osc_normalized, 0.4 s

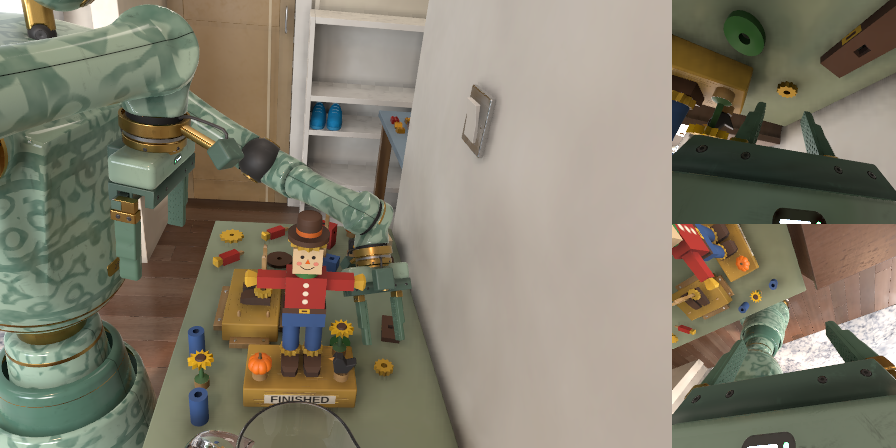R 361 -243 325, -9 0 -100, 0 -100 0, 110. L 651 -41 61, 25 -57 -78, 91 41 0, 50. Base. Camera 604 -717 635, -7 88 -48, 99 12 8

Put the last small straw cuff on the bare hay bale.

[0.000, 0.000, 0.000, 0.000, 0.000, 0.000, -1.00, 0.016, -0.039, -0.117, -0.005, -0.007, -0.001, 0.09, 0.000, 0.000, 0.000]
